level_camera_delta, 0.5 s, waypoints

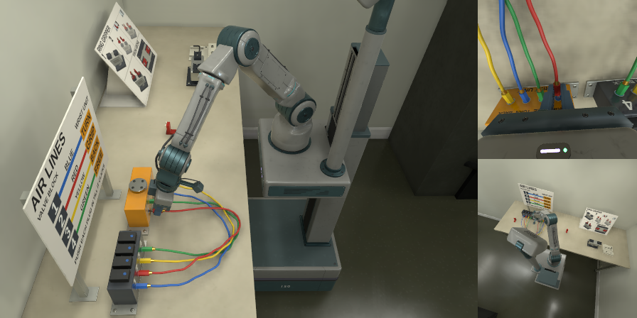R -212 918 682, -31 95 -1, 4 0 -100, 12. Base. Camera 976, 3 71 70, 100 -4 0

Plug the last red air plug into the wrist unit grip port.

R479500500500500500488 B500500501
